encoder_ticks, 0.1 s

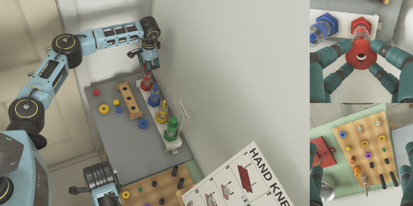R joints 92 13 -81 119 96 -97 17, 284 29 282, 0 0 -100, 0 100 0, 112, tips 19 -66 131, 19 66 131, -19 66 131, -19 -66 131. L joints 77 74 -78 60 -93 88 98, 458 601 199, 0 0 -100, -39 92 0, 22, tips 19 19 130, 19 -20 130, -19 -18 131, -19 19 131. Torso joints 742. Base. Camera 359 -248 1308, 9 51 -85, 100 -8 5
3094,2195,1122,3407,3142,946,2243,112,19,-66,131,19,66,131,-19,66,131,-19,-66,131,2927,2896,1160,2729,990,3044,3162,22,19,19,130,19,-20,130,-19,-18,131,-19,19,131,742,0,0,2048

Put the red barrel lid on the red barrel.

3094,2195,1122,3407,3142,946,2243,112,19,-66,131,19,66,131,-19,66,131,-19,-66,131,2904,2909,1156,2752,998,3004,3172,7,19,12,128,19,-9,127,-19,-7,126,-19,7,127,742,0,0,2048
